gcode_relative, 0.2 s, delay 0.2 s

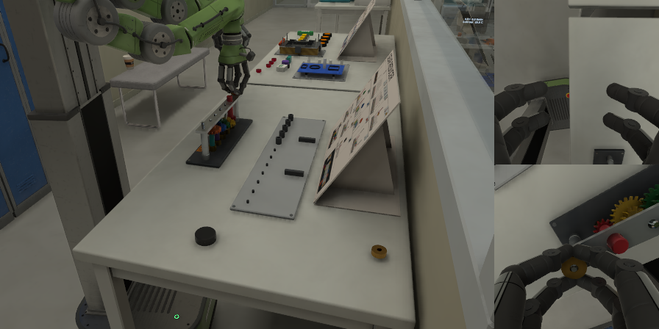R 329 186 119, 0 0 -100, -60 -80 0, 0, tips 19 -10 145, 18 3 144, -18 5 145, -18 -6 145. L 276 510 170, 0 0 -100, 98 -19 0, 59, tips 18 38 138, 18 -37 138, -18 -38 138, -18 38 138. Base. Camera 528 -1045 544, -12 86 -49, 99 12 -3

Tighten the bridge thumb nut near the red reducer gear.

T1 G91 G1 X-0.4 Y-0.2 Z0.0 A-0.1 B0.2 C-22.1 S0.5
T2 G91 G1 X0.0 Y0.0 Z0.0 A0.0 B0.0 C0.0 S58.9
